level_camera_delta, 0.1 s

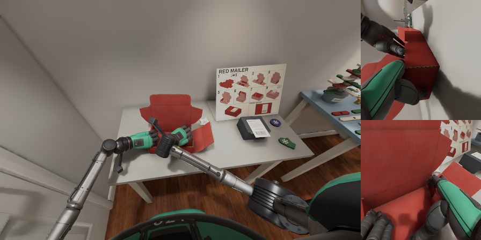R -35 549 366, -30 89 33, 76 1 65, 96, tips 16 -37 105, 21 130 107, 3 130 108, -12 131 104, -31 125 83. L -147 578 380, 15 65 74, -99 13 8, 10, tips 15 -34 125, 24 -58 125, 4 -60 125, -13 -62 121, -28 -63 109. Base. Head -8 46. Camera 606, 0 75 66, 100 -1 0

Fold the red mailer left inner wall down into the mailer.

R500511502502501496500t492505504i500501499m497506497r503494503l501500500 L497495502504507500504t500502499i500495500m500495500r500495500l500496500 B500500500
